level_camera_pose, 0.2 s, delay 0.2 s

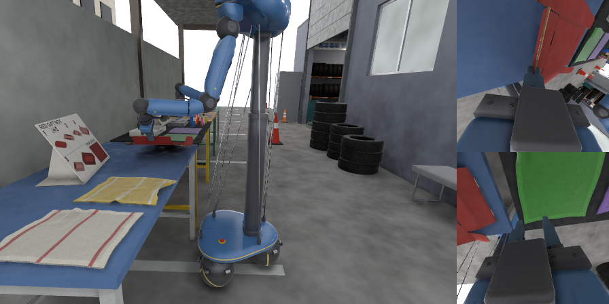R -376 238 1941, 0 100 1, -2 -1 100, 40. L -402 273 1268, -1 79 61, -2 -61 79, 2. Base. Camera 1232, 1 26 97, 100 -3 0
R406560735500600501498499600040 L399568567499579561498439579002 B500500500

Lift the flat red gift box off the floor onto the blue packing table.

L399575567499589545497455589000
